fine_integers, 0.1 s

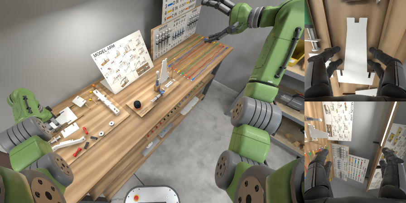R 697 -248 512, 67 66 -34, 15 33 93, 126, tips 18 -74 147, 18 74 147, -18 74 147, -18 -74 147. L 507 576 24, 1 -2 -100, 71 71 0, 70, tips 19 42 147, 18 -44 146, -18 -41 147, -18 41 147. Base. Head -2 53. Camera 108 -2 763, 60 -2 -80, -3 -100 0
69696,-24765,51154,7186,21028,13956,12610,1842,-7393,14663,1842,7386,14665,-1842,7381,14666,-1842,-7378,14668,50680,57599,2368,11950,28854,-195,6966,1852,4151,14651,1842,-4416,14636,-1842,-4130,14656,-1842,4117,14652,0,0,0,-266,9281

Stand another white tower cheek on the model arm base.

69705,-24718,51165,7195,21032,13957,12610,1842,-7381,14668,1842,7362,14674,-1842,7362,14674,-1842,-7362,14674,50671,57600,2157,11934,28835,-183,4707,1852,2973,14652,1842,-3195,14632,-1842,-2952,14656,-1842,3400,14653,-2,8,2,-266,9281
